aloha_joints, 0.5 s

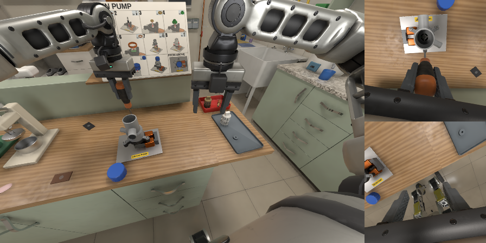R joints 109 54 -88 121 109 -99 92, 353 -197 252, 0 0 -100, -40 -91 0, 68. L joints 102 5 -92 51 -79 98 26, 547 37 234, -3 1 -100, 35 94 0, 29. Torso joints 452. Base. Head -20 44. Camera 117 -28 469, 68 -25 -69, -34 -94 0
[1.779, 0.088, -1.612, 0.894, -1.381, 1.714, 0.458, 0.26, 1.910, 0.950, -1.543, 2.107, 1.898, -1.726, 1.602, 0.61, 0.452, 0.000, 0.000, 0.000, -0.350, 0.767]

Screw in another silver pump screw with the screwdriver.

[1.794, 0.111, -1.643, 0.918, -1.332, 1.666, 1.642, 0.00, 1.910, 0.950, -1.543, 2.107, 1.898, -1.726, 1.602, 0.61, 0.452, 0.000, 0.000, 0.000, -0.348, 0.766]
